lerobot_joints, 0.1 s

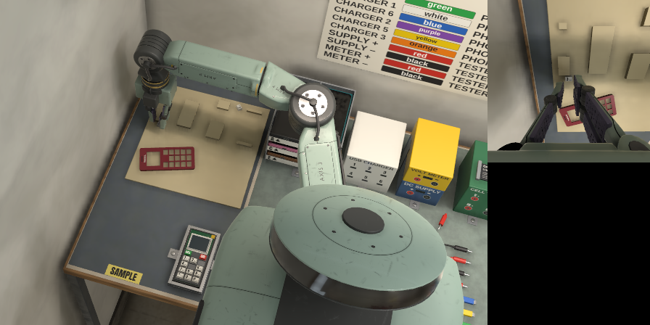R joints -13 106 -94 76 -73 90 89, 599 471 53, -1 0 -100, -1 -100 0, 17. Torso joints 576. Base. Camera -330 93 1525, 50 9 -86, 26 -96 5
{"j1.pos": -13.1, "j2.pos": 105.8, "j3.pos": -94.3, "j4.pos": 75.7, "j5.pos": -73.1, "j6.pos": 90.0, "j7.pos": 88.7, "grip.pos": 14, "t1.pos": 576.3, "forward.pos": 0.0, "left.pos": 0.0, "turn_left.pos": 0.0}

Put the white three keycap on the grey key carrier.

{"j1.pos": -12.9, "j2.pos": 105.7, "j3.pos": -94.5, "j4.pos": 76.2, "j5.pos": -73.6, "j6.pos": 89.5, "j7.pos": 88.6, "grip.pos": 14, "t1.pos": 576.3, "forward.pos": 0.1, "left.pos": 0.0, "turn_left.pos": 0.0}
